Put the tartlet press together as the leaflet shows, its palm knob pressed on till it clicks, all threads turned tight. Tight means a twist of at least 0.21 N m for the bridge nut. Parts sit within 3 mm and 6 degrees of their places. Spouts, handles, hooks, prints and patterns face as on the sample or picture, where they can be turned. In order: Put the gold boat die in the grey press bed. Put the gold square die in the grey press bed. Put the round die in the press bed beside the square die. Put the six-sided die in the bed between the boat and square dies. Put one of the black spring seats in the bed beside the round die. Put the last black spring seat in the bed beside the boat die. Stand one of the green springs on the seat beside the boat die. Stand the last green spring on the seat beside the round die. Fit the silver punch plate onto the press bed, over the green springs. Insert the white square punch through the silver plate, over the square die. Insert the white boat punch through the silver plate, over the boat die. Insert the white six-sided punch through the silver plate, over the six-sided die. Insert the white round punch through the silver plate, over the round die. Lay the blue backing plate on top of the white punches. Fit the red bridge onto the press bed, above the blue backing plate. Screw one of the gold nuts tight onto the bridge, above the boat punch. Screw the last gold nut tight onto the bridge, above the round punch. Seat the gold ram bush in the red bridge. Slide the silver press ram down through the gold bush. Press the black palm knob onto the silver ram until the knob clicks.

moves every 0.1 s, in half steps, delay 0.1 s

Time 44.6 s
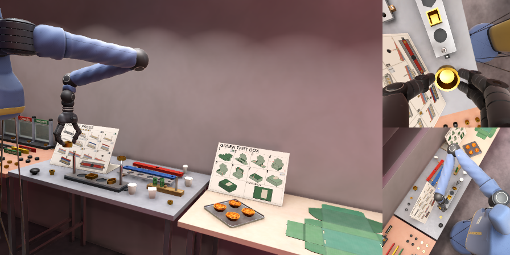C510 R326603648499600501431500428047t500465676i515534678m485535678e427477632

R587498454501464498500e578486398
R575530458499468497500
R558562469498474499500
R534588481498486499500
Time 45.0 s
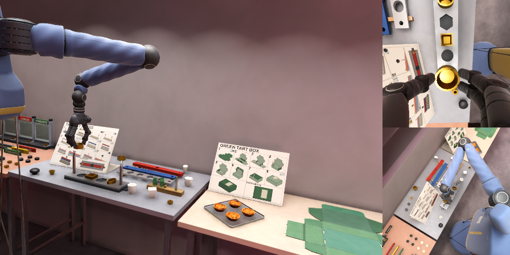C510 R347603638499600501456501410047t500465676i515534678m485535678e443476611

R511598493500496500500e503562483
R499598497e495558497
R498590496e496554495
R498566496503500499500e497542494
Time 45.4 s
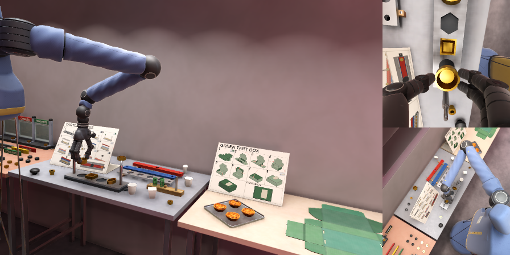C510 R352625635499600500462499408047t500465676i515534678m485535678e444489607

R498544496e501530491
R497518498e502514492
R497502498
hold
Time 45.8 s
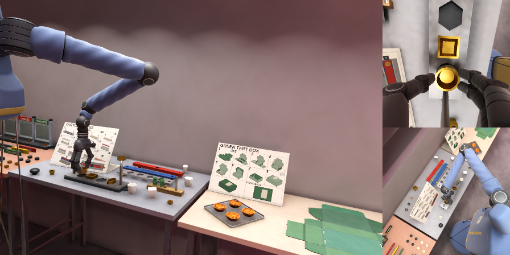C510 R353636635500600500462500408047t500465676i515534678m485535678e442496608

hold
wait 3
R497494501
hold
hold
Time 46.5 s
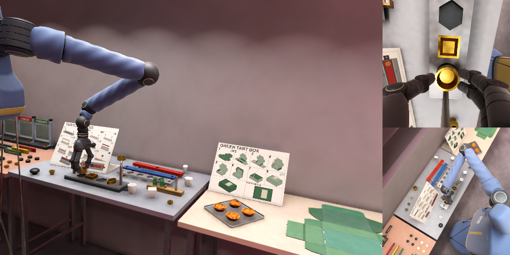C510 R353636635500600501462501408047t500465676i515534678m485535678e443496608

hold
R497508498
R498518496
R498518496498500499500
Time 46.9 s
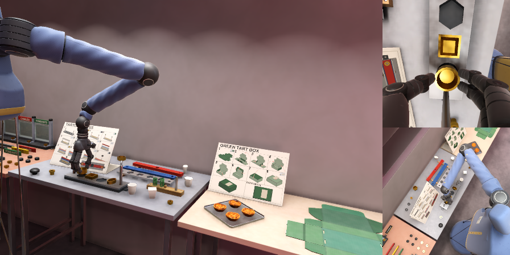C510 R352638635500600501462501408047t500465676i515534678m485535678e442497608

R498512496
R497508498
R498506499
R498506499i500488496m500489498
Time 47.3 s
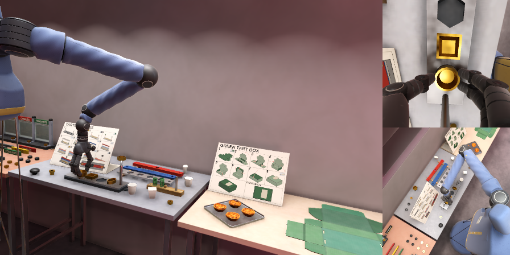C510 R352641635500600500462500408047t500465676i515534678m485535678e441499608

R497506498
hold
hold
hold
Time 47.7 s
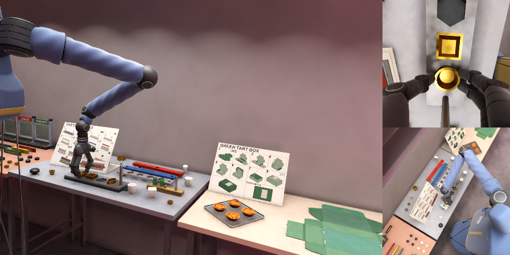C510 R352643635500600500462500408047t500465676i515534677m485535678e441500608

R498500499t500507498i500494499m500494499
Rt500501500i500500501m500499500
Rt500498500i500501500m500502500
R497494498t500497500i500503500m500503500
R497474498t500497500i500504500m500504500
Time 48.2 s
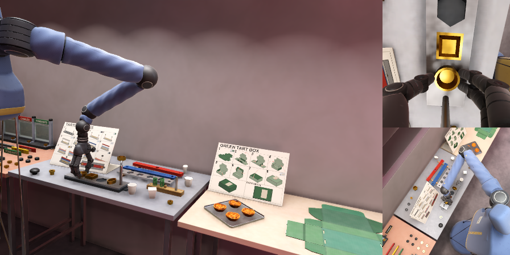C510 R352643635500600500462500408050t500464676i515535678m485536678e441500608

R498450499t500493500i500507500m500506500e510468494
R501424503501502498500e512452495
R501408510500506500500m500503500e514442492
R507406532500514500500
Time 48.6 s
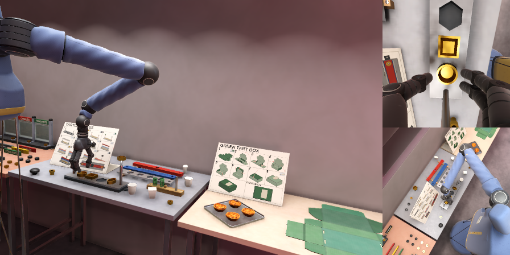C510 R353633635500600501461501408061t500458676i515541678m485542678e443494608

R515414553500524500500
R518422568498532499500
R521428575498536499500
R522428578500536500500e501452503
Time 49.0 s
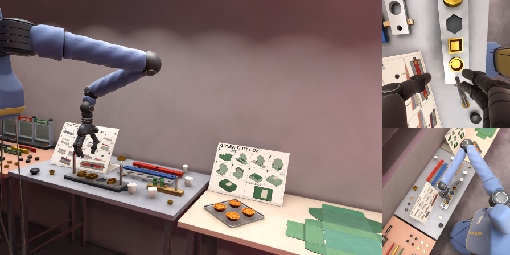C510 R356614646500600501446500416064t500456676i515542678m485543678e445482607

R522430578502536501500e503454499
R520430577502536501500e502460501
R521432575500536500500
R523430576500536500500
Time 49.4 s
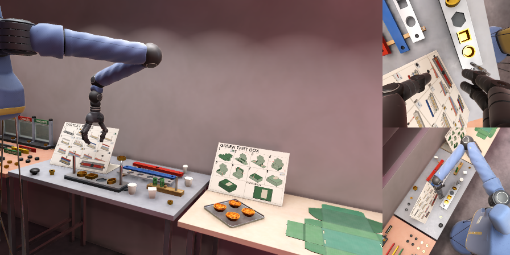C510 R361599663499600501425500434064t500456676i515542678m485543678e445472608

R522430578503536499500
R522432578501536498500
R520432577500536500500e487462518
R521436575503536499500e480440523
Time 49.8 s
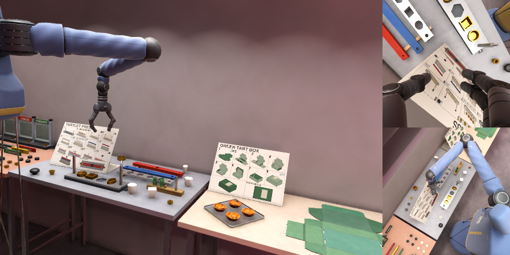C510 R367584681499600502410500457064t500456676i515542678m485543678e443465611

R518442576503536499500e471424529
R520450577501536498500e470436531
R520458577501536498500e473466530
R523470576503536499500e475492531
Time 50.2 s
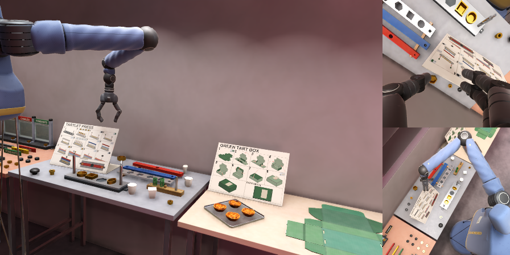C510 R372572698499600503401499484064t500456676i515542678m485543678e437451617

R523484576503536499500e476506532
R521500575503536499500e473514538
R521514575503536499500e468520544
R518534576504536498500
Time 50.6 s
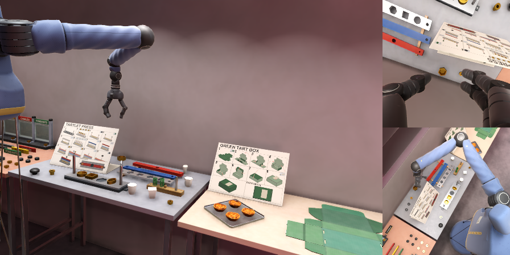C510 R377569716500600504401499512064t500456676i515542678m485543678e431450625

R518552573504536498500
R516566567504532498500
R515580557503528499500
R511592541503520499500e466562538
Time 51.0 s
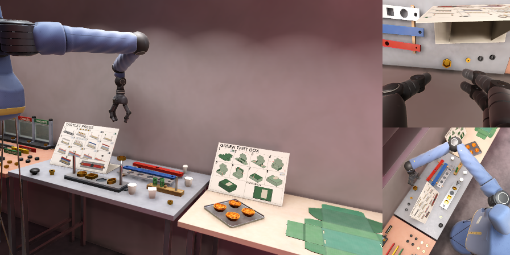C510 R382580732501600504408500538064t500456676i515542678m485543678e423458635

R508600526504512498500
R501602510504506498500
R498604499e485584514
R496606495e483586513
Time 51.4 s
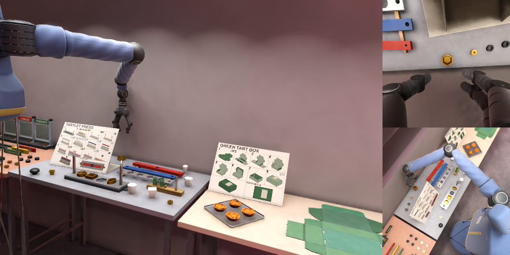C510 R385601740502600504413500549064t500456676i515542678m485543678e417472642

R498606496e479578513
R496602495e476572514
R496588495e474558513
R496568495e478550510
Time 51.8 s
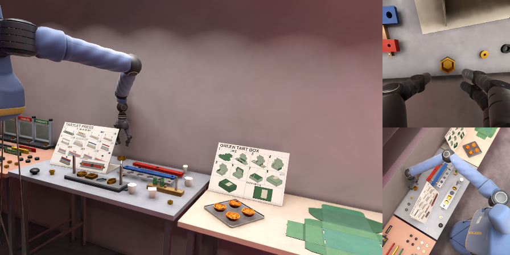C510 R385624740502600504413500549064t500456676i515542678m485543678e413487644

R498544496
R496522495
R498500499
R499496497500500500500
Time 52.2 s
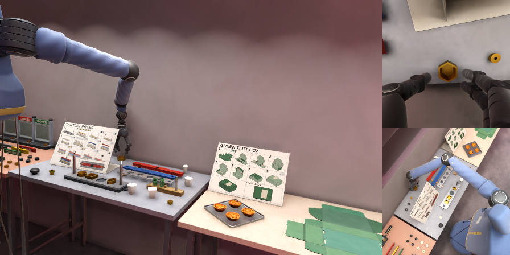C510 R384636739502600505412500548064t500456676i515542678m485543678e410494645

hold
R497500498
R496510500500494500500
R496522500500488500500
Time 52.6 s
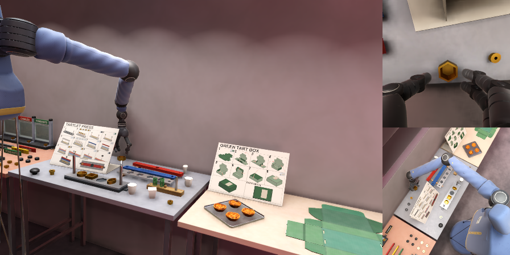C510 R385636739502600505412499548064t500456676i515542678m485543678e410494645

R496532500500488500500
R497538501501490498500
R498532499501494498500
R498520496
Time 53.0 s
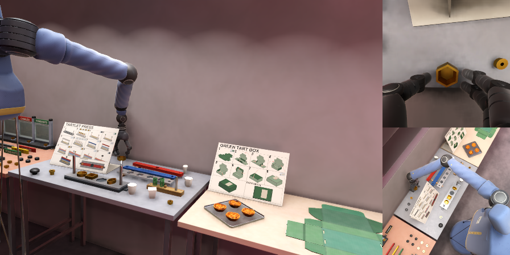C510 R384642740502600505409500542064t500456676i515542678m485543678e407498646

R498508499
hold
R497496498
hold
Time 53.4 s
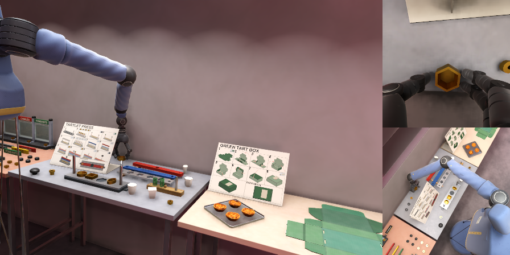C510 R384647740502600505408500540064t500456676i515542678m485543678e406501647

hold
hold
Rt500505500i500495500m500495500
hold
Rm500495500
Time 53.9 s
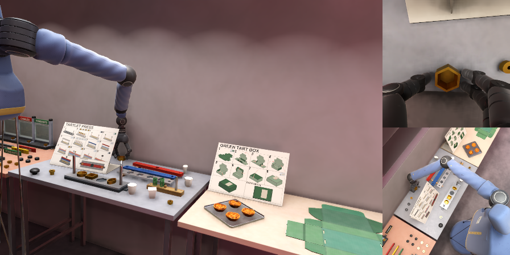C510 R384647740502600505408500540061t500458676i515541678m485541678e406501646

Rt500504500i500495500m500495500
Rt500504500i500495500m500499500
Rt500504500
Rt500500501i500501500
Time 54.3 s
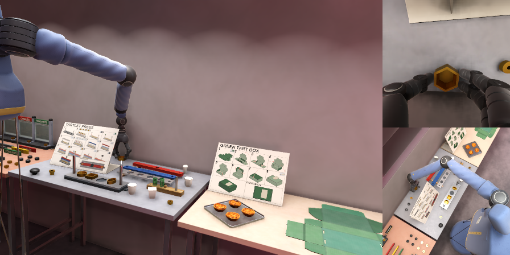C510 R384647740502600505408500540052t500462676i515536678m485537678e406501647

Rt500504499i500496499m500495499
Rt500510497i500492498m500491498
Rt500515496i500488497m500487497
Rm500489498
Ri500488498m500488498
Rt500514497
Rm500489498
hold
R498482499
R498460499
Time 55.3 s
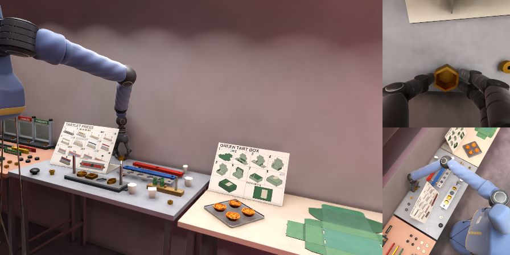C510 R384647740502600505408500540048t500465676i515535678m485535678e406501646

R504436493500498500500e516460496
R516420481500494500500
R538426467500488500500
R562454446500480500500
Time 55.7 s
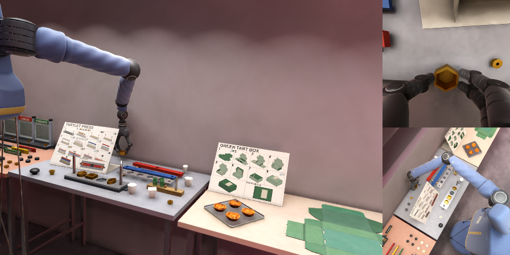C510 R387633738502600506407500537048t500465676i515535678m485535678e412492644

R576478433499474502500
R583490430499474502500e557480450
R579496428498474499500e551482449
R572494424498470499500e551486444
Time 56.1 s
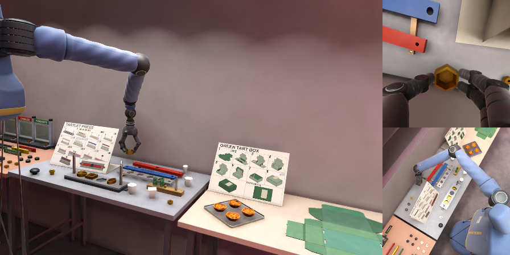C510 R404630723501600506402500519048t500465676i515535678m485535678e427484631

R560492417500468500500e553482438
R546494409500466500500e551480433
R530492406500464500500e546484437
R511496402499464502500e546500430
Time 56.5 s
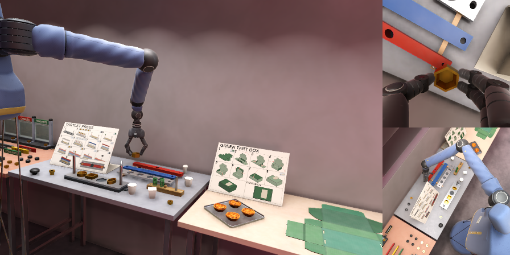C510 R417629705500600506400500493048t500465676i515535678m485535678e439479616

R496494405499464502500e543508426
R482494404498464499500e539520425
R471496404498464499500e534520430
R462496403500464500500
